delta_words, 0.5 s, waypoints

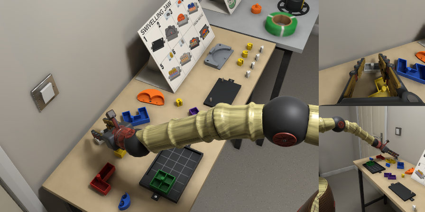R -250 945 721, -55 56 62, 75 -1 66, 46. Base. Camera 1014, -4 75 65, 100 5 0

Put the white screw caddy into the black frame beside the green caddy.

R down 12 tipaway 0 close 16
